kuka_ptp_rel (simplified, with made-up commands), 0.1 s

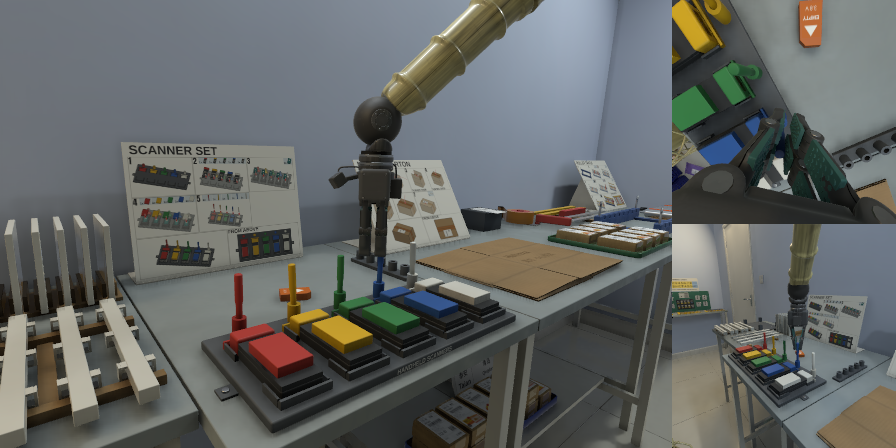R joints 134 32 26 116 -63 -46 12, 664 -229 116, -1 0 -100, 63 -78 0, 11. Torso joints 633. Base. Camera 187 332 297, 71 -68 -19, -69 -72 2

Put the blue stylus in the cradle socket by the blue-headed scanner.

PTP_REL {A1 -0.46, A2 0.15, A3 0.14, A4 0.00, A5 -0.60, A6 0.11, A7 0.40}
GRIP(0.0)
